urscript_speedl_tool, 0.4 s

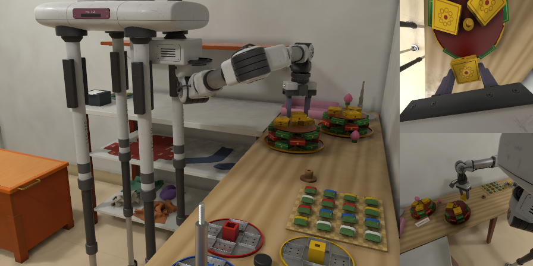R 361 327 1273, 0 100 0, 100 0 7, 53. Base. Camera 479, 0 30 95, 100 -1 0

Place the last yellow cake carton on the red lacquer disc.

speedl(in_tool([0.080, 0.059, 0.021, 0.00, 0.01, -0.06]), a=5)
rq_move(135)
set_base([0.000, 0.000, 0.000])
